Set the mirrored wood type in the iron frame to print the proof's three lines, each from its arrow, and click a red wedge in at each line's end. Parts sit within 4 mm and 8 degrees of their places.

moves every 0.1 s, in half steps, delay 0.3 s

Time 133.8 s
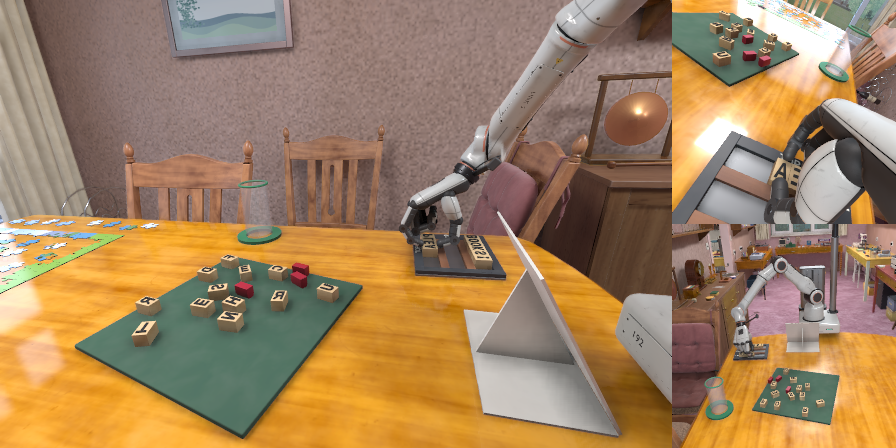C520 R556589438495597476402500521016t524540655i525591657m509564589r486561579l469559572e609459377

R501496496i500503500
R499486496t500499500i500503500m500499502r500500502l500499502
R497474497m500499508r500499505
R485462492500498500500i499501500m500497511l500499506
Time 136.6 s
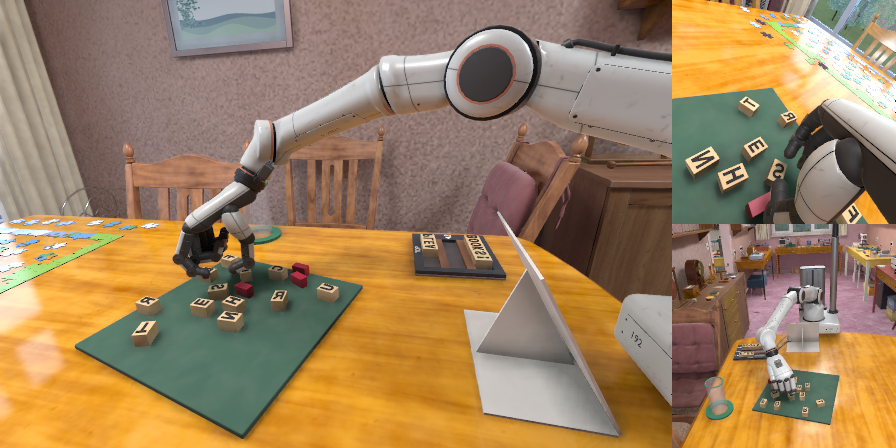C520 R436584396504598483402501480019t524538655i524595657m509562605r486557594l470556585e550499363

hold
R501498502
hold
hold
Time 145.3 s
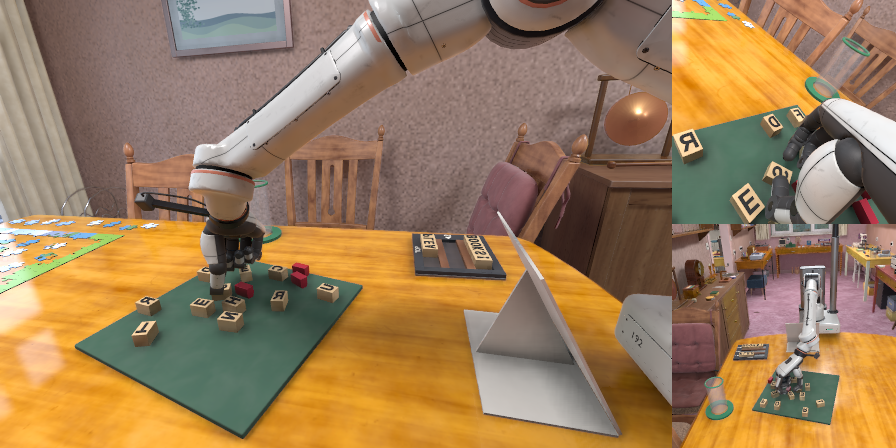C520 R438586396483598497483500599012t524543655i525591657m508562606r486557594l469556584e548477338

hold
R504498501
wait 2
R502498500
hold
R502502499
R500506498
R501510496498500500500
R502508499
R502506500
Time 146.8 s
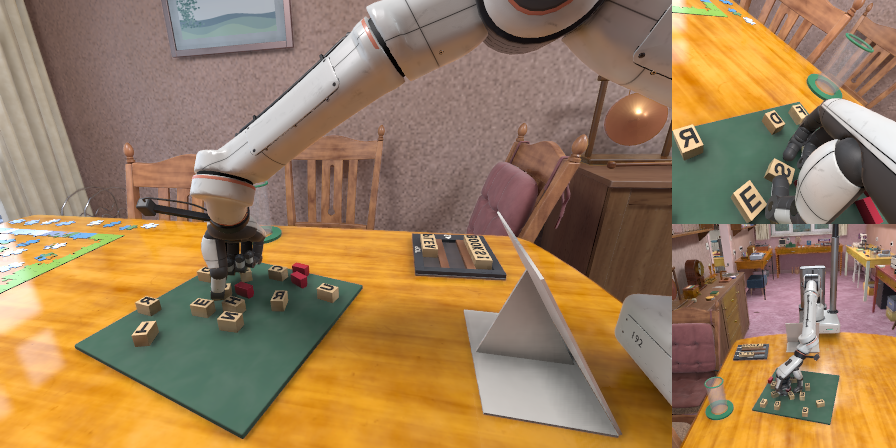C520 R438589396483599496483501599012t524543655i525591657m508562606r486557594l469556584e547479339

Rt500506500i501495500
Ri501495500
Ri501495500
Rt500500499i500497499
Rt501506496i501492496m500500496r499501497l501500498
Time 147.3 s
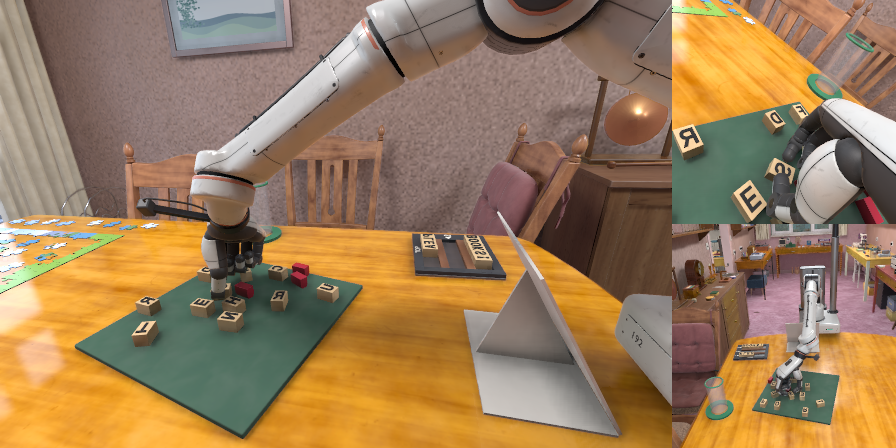C520 R438588396483599496483501599006t524547655i525587657m508562605r486557594l469556584e547479339

Rt502512493i502487493r500500496l501501496
Rt502515493i503486493m500500495r500500496
Rt502516493i503485493m500500495r500500496l501501496
Rr500500496l501501497
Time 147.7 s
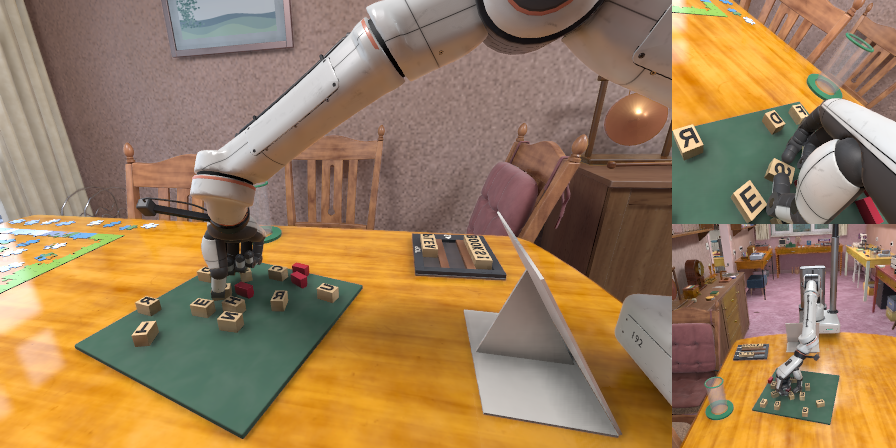C520 R438588396483599496483501599006t525547655i525586657m509562602r486557590l470557581e547479339

Rm501500496r500501496l500501497
Rm501500496r500501496l500501497
R502496499
R502484499m500500496r499501496l500501497
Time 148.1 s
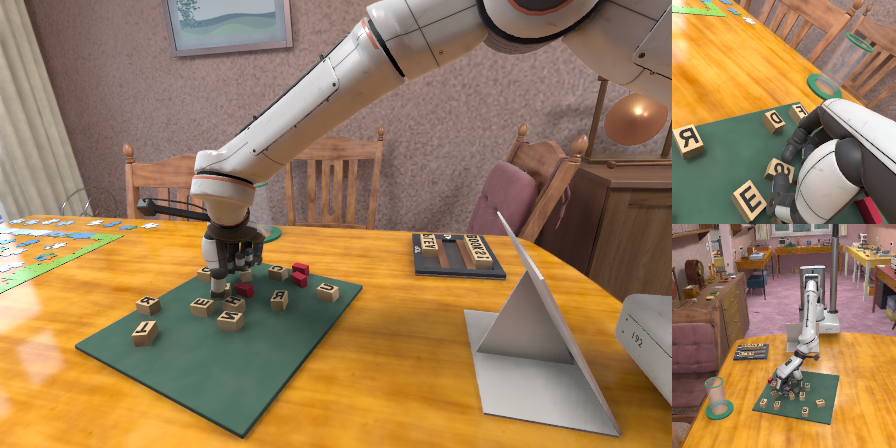C520 R438588396483599496483501599006t525547655i526586657m509562597r486557586l470558578e547479339

R502470500m500500496r499501496l500501497
R501454506500496500500
R501448513500488500500m500502498r500502498l500500498
R511456523500470502500
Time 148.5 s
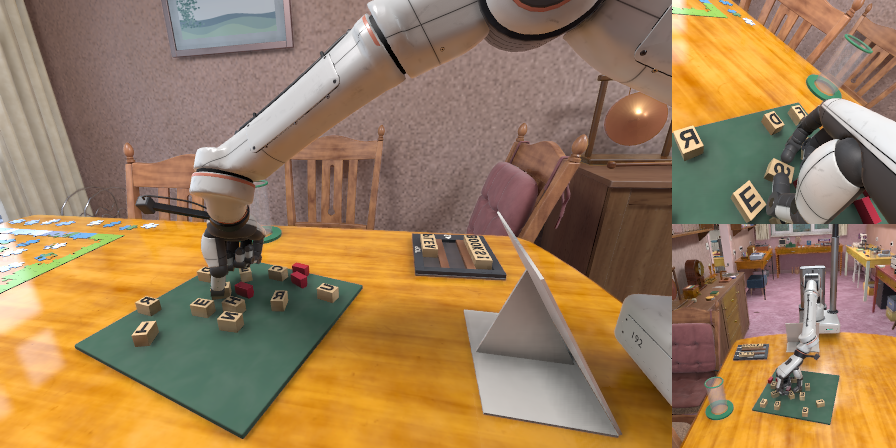C520 R438586396483599496483501599006t525547655i526586657m509562592r486559581l469559574e548477338

R529472527497452503500
R562488516497448503500
R591500499497454503500
R595512487497466503500
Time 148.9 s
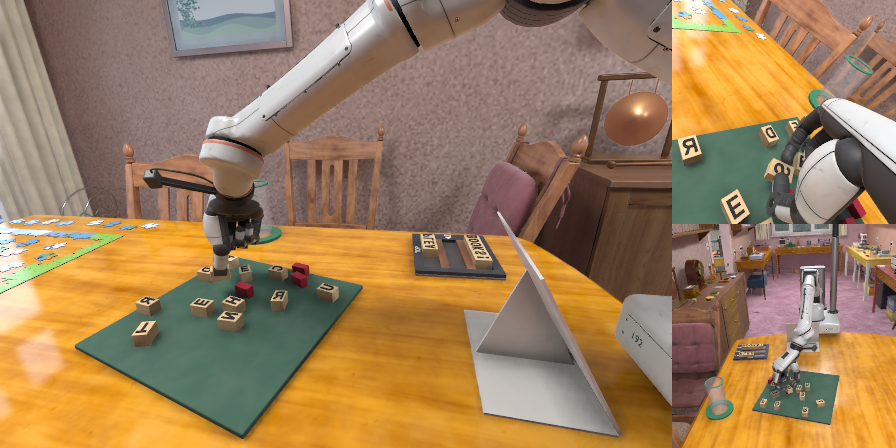C520 R441577400484598492463501593007t525547655i527586657m509564590r486560580l469559572e555469342

R581520486498476501500
R552532488498484500500
R526538494498492500500
R511536496
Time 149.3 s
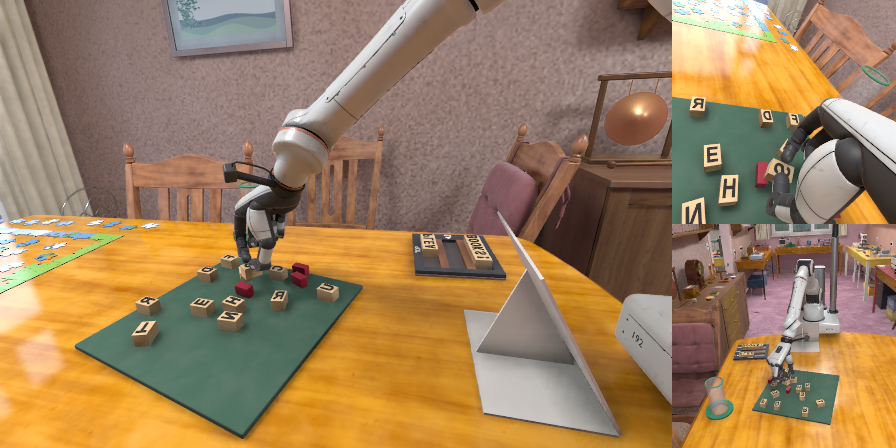C520 R458579398485598488439501579007t525547655i527586657m509564590r486560580l469559572e567458344

R505528497
R503514497
R502504499
hold
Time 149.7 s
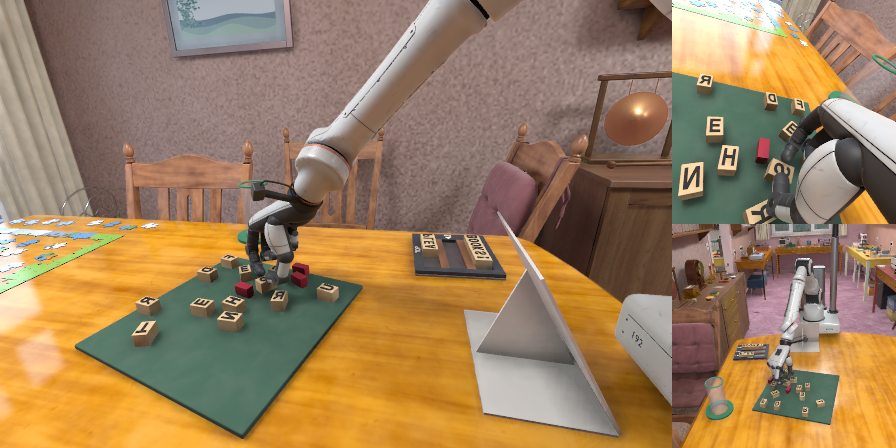C520 R462587398486598486436502577007t525547655i527586657m509564590r486560580l469559572e566459346

hold
R500500498
R500504498
R502508500
R502508500
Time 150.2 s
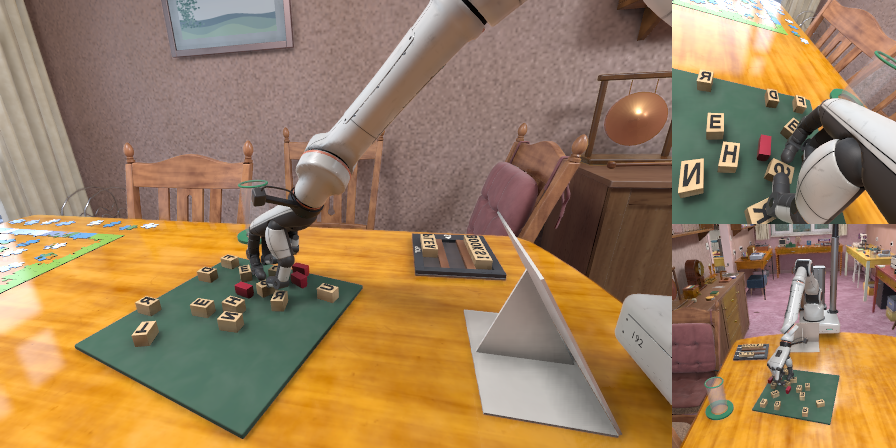C520 R462588397486598486436502577007t525547655i527586657m509564590r486560580l469559572e566460346

R502498500
hold
hold
R502498499
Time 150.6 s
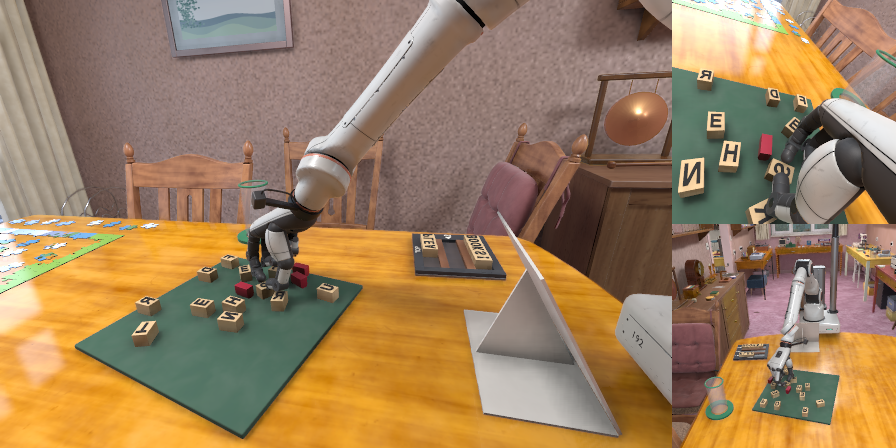C520 R461588398486598486436502577007t525547655i527586657m509564590r486560580l469559572e565460346

hold
hold
Ri501486493m500500499r499501499
Rt501508497i500493497r500501500
Rt500499500i501500500m500500501r500499500
